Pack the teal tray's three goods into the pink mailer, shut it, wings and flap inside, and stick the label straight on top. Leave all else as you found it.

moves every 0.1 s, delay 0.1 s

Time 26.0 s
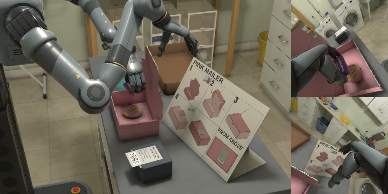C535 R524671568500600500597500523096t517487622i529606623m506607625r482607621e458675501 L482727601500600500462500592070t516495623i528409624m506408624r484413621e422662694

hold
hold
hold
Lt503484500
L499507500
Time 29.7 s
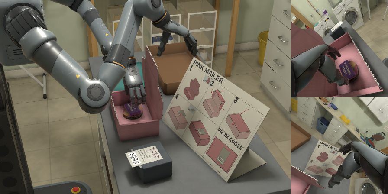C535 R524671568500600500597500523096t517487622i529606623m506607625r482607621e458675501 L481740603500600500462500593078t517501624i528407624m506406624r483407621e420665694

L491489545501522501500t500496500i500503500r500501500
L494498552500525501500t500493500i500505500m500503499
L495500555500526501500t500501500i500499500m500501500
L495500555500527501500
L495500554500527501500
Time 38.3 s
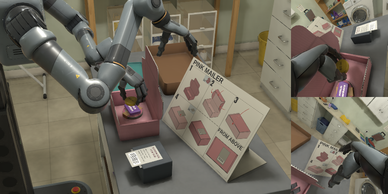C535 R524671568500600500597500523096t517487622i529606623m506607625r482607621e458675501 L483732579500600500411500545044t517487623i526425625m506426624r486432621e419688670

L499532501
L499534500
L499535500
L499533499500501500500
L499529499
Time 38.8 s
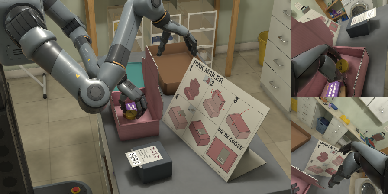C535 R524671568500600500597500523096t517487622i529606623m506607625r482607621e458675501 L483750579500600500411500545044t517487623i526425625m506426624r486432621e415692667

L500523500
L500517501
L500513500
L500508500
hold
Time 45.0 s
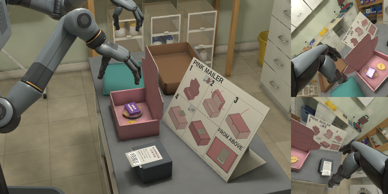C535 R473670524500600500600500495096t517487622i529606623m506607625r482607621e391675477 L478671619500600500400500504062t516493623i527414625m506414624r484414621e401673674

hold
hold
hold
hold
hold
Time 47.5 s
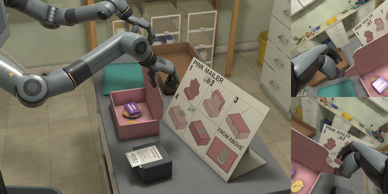C535 R511697557496599517598500522032t517522623i526570625m506571624r485572621e411671505 L494697634504598483402500478031t517477624i526429625m506429625r485428621e391682673

R500502500t500501500i500501500m500501500 L500502500
R499510499m500501500 L499510497
R498520500500501500500 L498520494
R498525502 L499526493
R499526504t500499500 L500527494
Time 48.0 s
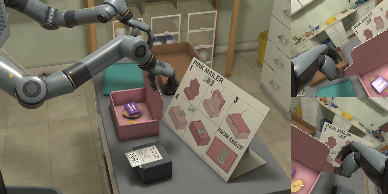C535 R511703557496599517598500521031t517523623i526571625m506571624r485572621e409674505 L494703633504598483402500478032t517478624i526429625m506429625r485428621e389685672

R499524504 L501524496
R499520504 L500520497
R499512502 L500512498
hold
hold
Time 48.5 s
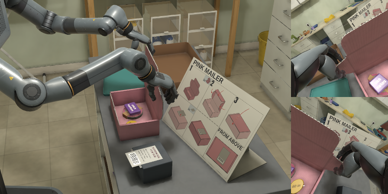C535 R511713559496599516598500521032t517523623i526571625m506571624r485572621e408676507 L494714631504598483402500478032t517478624i526429625m506429625r485428621e387687670

Rt500502500i500497500m500497500r500497500 Lt500497500i500503500m500504500r500504500
Rt500504500i500495500m500495500r500495500 Lt500494500i500505500m500506500r501506500
Rt500504500r500495500 Li500505500m500506500r501506500
Rt500504500i500495500m500495500r500494500 Lt500495500i500505500m500506500r501506500
Rt500504500i500495500m500495500r500494500 Lt500496500i500505500m500506500r501506499
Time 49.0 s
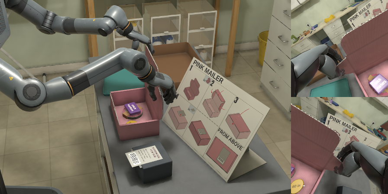C535 R511713559496599517598500521022t517527623i525566625m506566624r486566621e408676507 L494713631504598483402500478020t517472624i525435625m506436625r486435621e387687670

Ri500495500m500495500r501494500 Lt500496500i499505500m500506500r501506499
Rt500503500i500495500m500495500r501494500 Lt500496500i499505500m500506500r501506500
Rt500504500i500495500m500495500r501494500 Lt500496500i499506500m500506500
Rt500504500i499495500m500495500r501494500 Lt500495500i499506500m500506499r500505500
Rt500504500i499494500m500495500r501494500 Lt500495500i499506500m500506499r501506500
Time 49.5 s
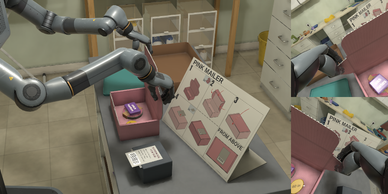C535 R511713559496599517598500521009t517532623i524558625m506557625r487556621e408676507 L494713631504598483402500478005t517466624i524443625m506445625r487444621e387687670

Rt500504500i499494500m500495500 Lt500495500i499506500m500501500
Rt500504500m500495500 Lm500499500
Rt500504500 Lt501492497i500505497m500503498r500505500
R500500500t500503499i500496499m500499499r500498499 Lt501485494i499508496m500505498r500503499
Rt501511496i499492497m500498498r500497499 Lt502479491i499511494m500507497r500505498
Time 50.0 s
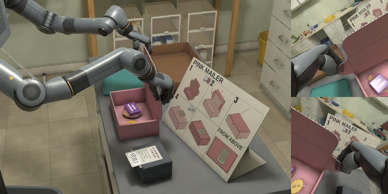C535 R511713559496599517598500521000t517536624i524553625m506553625r487552621e408676507 L494713631504599483402500478000t517463624i524447625m506448624r487449622e387687670

Rt502518493i499488495m500495497r500496498 Lm500505498r500505498
Rt502520492i499488494 Li499512495m500505498r500504498
Ri499488495m500494498
hold
Ri499487495r500498499
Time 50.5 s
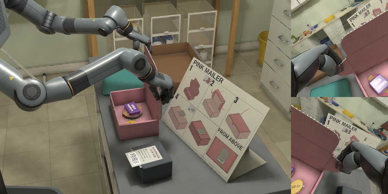C535 R511713559496599517598500521000t517537623i524551625m506551624r487551621e408676507 L494713631504599483402500478000t517462623i524447625m506448624r487450621e387687670

Rm500495497
hold
hold
L499499500
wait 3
R497500500500505501500 L497499499500495501500
R493500499499510502500 L493499498500490502500
R490500499499514503500 L490500497500486504500e501503494
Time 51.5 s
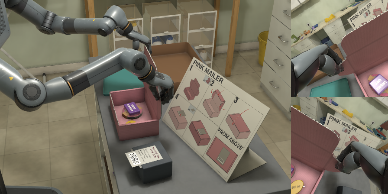C535 R510713559496599517599501516000t517537623i524551625m506551624r487551621e407678507 L493713631504599483404499473000t517462623i524447625m506448624r487449621e387688669

R488500499499517503500 L489500496499483504500
R488501500500518504500 L489500495498482504500
R488501501500518504500 L489501494498482504500
R488502502501518505500 L490501493497482504500
R488503503503518505500e497505506 L490502493495482504500
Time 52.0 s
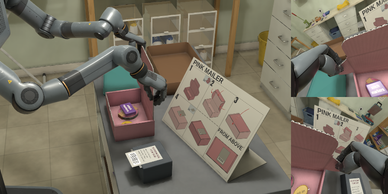C535 R504713558495598517598508484000t516537623i524550625m506552624r487552621e404681510 L487714629503598482417492444000t516462623i524448624m506448624r487449621e388691663

R488504504504518505500 L491503492494482503500
R488504506505517505500 L491504491494483503500
R489505506506516505500t504520493 L492504491493483503500t504480492i499511495m500506497
R489506507506516505500 L493505491492483502500
R490506508507516505500e497505507 L494506491491484501500
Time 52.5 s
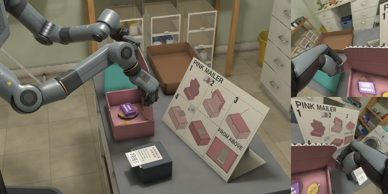C535 R498714558495596528587518454000t517537623i524552625m506551624r487550620e402685513 L483714626506596473441482422000t517462623i524447625m506448624r487450621e387695655

R490507508509516505500e498502500 L494506490490484501500
R491508509510515505500e497503500 L494507490489485501500m500505498r500501500
R492509509510514505500e495505504 L495507490489486501500
R492509509511514505500e495505500 L496508490488486500500
R492510510512514504500i499486494m500496499e494505498 L496509490487486499500
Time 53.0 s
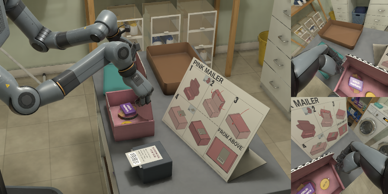C535 R494715560499590544568533434000t518536624i524553625m506551624r487549620e400687513 L479715622518590460466467412000t518463624i524446625m506448624r487452620e383699647

R491513510512512502500 L495510489488488497500r500501499e485508491
R489516510513510499500 L492513489489489495500e479508499
R485521508511506493500t501523491m500495497 L488519489494494490500e467510505
R482526506507501487500e457527494 L485524489499498485500e457510508
R481529506505499485500e453525494 L484526490501501484500t502475491i499511496m500505498
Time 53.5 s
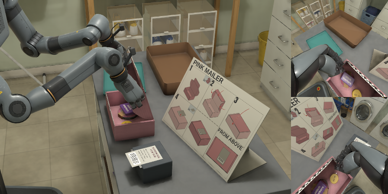C535 R488719561517580558556540428003t518532625i524552625m506551624r487549620e386696510 L474719619540580455479460411003t517466624i524447625m506447625r487453619e368704647

R482529506505498484500 L485527490502502483500
R485530506505497484500 L488528491502502483500
R487530506505497485500 L490527491502502484500t504476491m500507497
R489525507504497488500 L492523492501502488500
R492520507503497491500 L495518493500503491500
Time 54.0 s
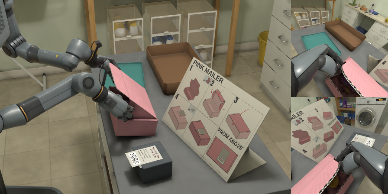C535 R481730559542566562566525429003t517533624i524553625m506551623r487549620e364704506 L467731617564567462470476408003t516465624i524445625m506447625r487453619e348705650

R496514507 L498511494
L501505494499503499500
hold
hold
hold
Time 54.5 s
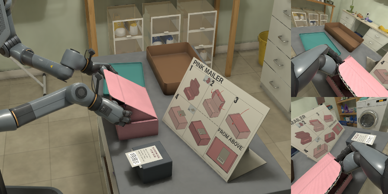C535 R479733560546562563568521429003t517533624i524554626m506550623r487549620e360705507 L466734617569562462468479407002t517465624i524444626m506448625r487453619e346705650

hold
Rt502518494i499488496m500497499 Lt503482494i499511496m500504498
Rt501506499i500496499m500499500 Lt501494498i500504499m500501499
Rt500499500i500501500m500501500r500501500 Lt500501500i500499500m500499500
Rt500499500i500501500m500502500r500502500 Li500499500m500498500r500498500
R500503504500498501500t500498500i500501499m500503500r500503500 Lt499502500i500500499m500497500r500497500
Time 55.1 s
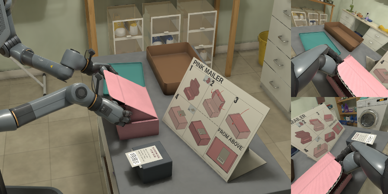C535 R479734560545562564568522430006t517531625i524557626m506551623r487549620e361704507 L466734616568562461468478408005t518466624i525440627m506447625r487453619e346705650

R500502503t500498499i500501499m500503500r500503500 Lt499503500i500501499m500497500r500497500
Rt500495499i501505499m500508500r499507500 Lt500506500i500497499m500493500r499492501
Rt500497500i501508499m500509501r499509501 Li500496498m500492500r499492500
Rt500501500i501507498r499509501 Lt500501500r499491501
Rm500504501 Li500500498r499492501
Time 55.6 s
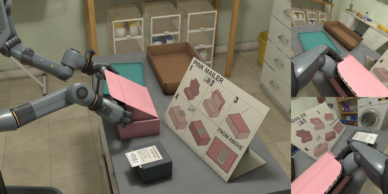C535 R479734561544563564569522431019t517527624i525564625m506560624r486559620e361704507 L466734616568562461467478408018t517471624i525434625m506439625r487444619e346704651

R499500500r500503500 L499501499i500502499
R492495495i500499500m500501500 L491496501i500503500
R485490489t500501500i500497501 L482490504i500504500e485496508
R483486479i500496501 L476486512r500499500e478492514
R484485472 L474486520i500501500e473490516
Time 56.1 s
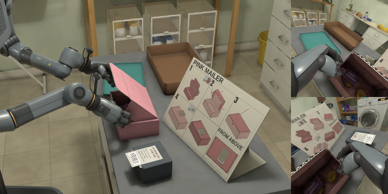C535 R475731558544563564569522431018t517530624i525565624m506563624r486563621e356704502 L461731617567563460466478408016t517470624i525437624m506437625r486437621e340703654

R488488472 L477488522e474489516
R491491476 L482491519
R496495486 L491495511
hold
hold
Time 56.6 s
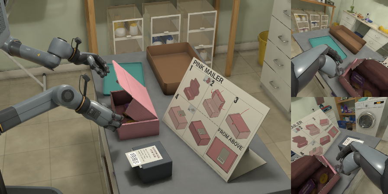C535 R470726546544563564569522431017t517530624i525563625m506563624r486563621e350702495 L452726626567562460466478409016t517470624i525437624m506437625r486437621e331699659

hold
hold
hold
R498493501494496498500t500495500i501505500m500505500r500506500e502496492 L505494503504506503500t500493500i500503501m500506500r500504500
R496486503488491495500t500490500i501510500m500510500r499510500e505493485 L511489507508513507500
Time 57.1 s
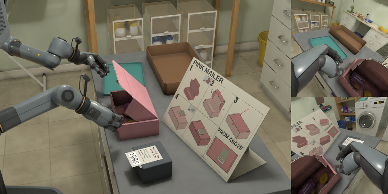C535 R470725546543564563571519432019t517529624i525564625m506565624r486564621e351701494 L452725626565565459463479409014t517469624i525437625m506438625r486437621e332698661

R496481505483488493500e507491481 L517484509512519509500t500493499i500505500m500506499r500504500
R495478506479486492500 L520480511515523511500t500493499i499507499m500506499r500504500
R494475506478484492500 L522477512517525512500m500505500r500504500
R494475506478484492500 L522477511517525513500t500496500i500505500m500504500r500504500
R494475506478484491500 L522477510517526513500t500499500m500501500r500505500e550472530
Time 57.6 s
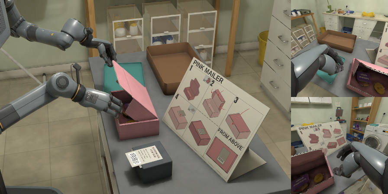C535 R467713549540579546587484453036t517521624i526573625m506573624r485573621e356695483 L462715632531586460431491428000t517459624i524445625m506447625r487444621e354690679

R493476506478484491500 L522478509517526512500t501493498i500504499m500502499r500504500e549469526
R493476506478484492500 L523479509516526510500t502481492i499510495m500506497r500503500
R493476507478484492500 L523482508514528509500t503478491i499512495m500507497
R493476509478484491500e517480482 L523486505512530506500t502488495i499507497m500504498
R492476513479485490500e518482486 L524489503510531502500t501498499i500502499m500501500
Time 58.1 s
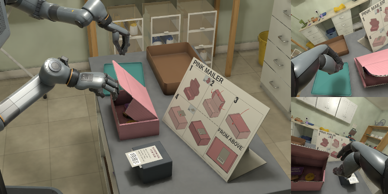C535 R463700552544587522590456493036t517521624i526573625m506573624r485573621e364686473 L473706637497598480405491469000t516455622i524447624m506449624r487448621e376674689

R490479525481488488500e519494501 L523494501507532498500t501500500i500501500m500500501
R488484539484492487500e520508517 L522499499503532494500t500500499m500500501
R488491549490497486500e519519531 L521505498498531491500t500499499m500500499
R489497552496500487500e516524539 L520509497494531490500m500501499
R490500554499502487500e514523544 L519512494492530489500
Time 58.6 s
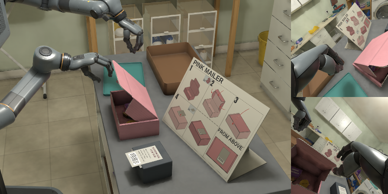C535 R457693572563578507576437516036t517521624i526573625m506573624r485573621e374691484 L485706637498599485404502528000t516458623i524446625m506448624r487448621e383668690

R491500553499502488500e514519546 L520514492490529488500i500501499
R491501552499502488500e513514545 L522518488490529487500t501497500
R493502550500502488500e513510544 L524522484490527488500e524516474
R502507541500501491500e512505537 L524527477492521491500i500502500
R511513530500501495500e511501528 L522530471495515493500
